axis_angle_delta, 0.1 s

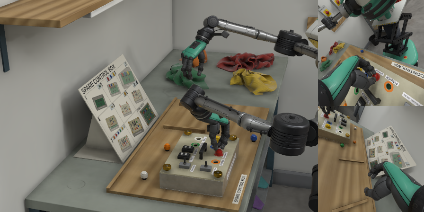R 662 -198 185, 0 -1 -100, 54 84 -1, 37, tips 15 21 124, 23 72 125, 6 73 125, -10 40 66, -21 39 60. L 466 250 108, -1 0 -100, 50 87 -1, 6, tips 15 -36 124, 24 -56 125, 6 -56 125, -10 -40 66, -22 -39 59. Base. Camera 162 1782 898, 29 -88 -38, -95 -31 -2

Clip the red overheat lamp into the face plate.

right position: 0.0 0.0 0.0; rotation: 0.38 -0.92 0.04 0.1; gripper: 3.7; thumb: 0.0 0.0 0.0; index: 0.0 0.0 0.0; middle: 0.0 0.1 0.0; ring: 0.0 0.0 0.0; little: 0.0 0.0 -0.1
left position: 0.0 0.0 -0.9; gripper: 0.0; thumb: 0.1 -0.6 -0.2; index: -0.1 0.4 -0.1; middle: 0.0 0.4 -0.1; ring: 0.0 0.0 -0.1; little: 0.0 -0.1 0.0
base: 0.0 0.0 0.0
